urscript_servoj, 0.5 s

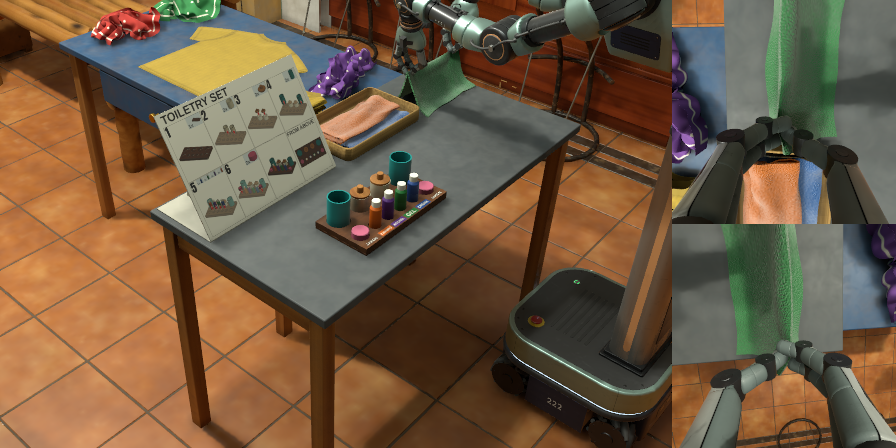R joints 49 -9 48 6 -90 6, 671 -98 107, 10 22 -97, 99 0 10, 0, tips 0 -4 142, 12 0 142, -12 11 145. L joints 50 -9 47 6 -90 6, 672 98 106, 10 -22 -97, -100 0 -10, 0, tips 0 5 143, 12 0 142, -12 -9 146. Torso joints 720. Base. Camera -570 1774 1117, 54 -59 -60, -74 -68 1
servoj([0.8568, -0.1612, 0.8408, 0.0995, -1.5734, 0.1063]) # right
rq_move(255) # right
set_thumb([0.000, -0.004, 0.142]) # right
set_index([0.012, 0.000, 0.142]) # right
set_middle([-0.012, 0.011, 0.145]) # right
servoj([0.8709, -0.1601, 0.8143, 0.1021, -1.5653, 0.1117]) # left
rq_move(255) # left
set_thumb([0.000, 0.005, 0.143]) # left
set_index([0.012, 0.000, 0.142]) # left
set_middle([-0.012, -0.009, 0.146]) # left
set_torso([0.720])
set_base([0.000, 0.000, 0.0000])

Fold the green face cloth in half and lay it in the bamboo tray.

servoj([0.8556, -0.1608, 0.8318, 0.0999, -1.5631, 0.1051]) # right
set_thumb([0.000, 0.010, 0.134]) # right
set_index([0.012, -0.006, 0.139]) # right
set_middle([-0.012, -0.003, 0.140]) # right
servoj([0.8736, -0.1592, 0.7975, 0.1032, -1.5519, 0.1102]) # left
set_thumb([0.000, -0.009, 0.135]) # left
set_index([0.012, 0.005, 0.140]) # left
set_middle([-0.012, 0.006, 0.139]) # left
set_torso([0.769])
set_base([0.000, 0.000, -0.0003])
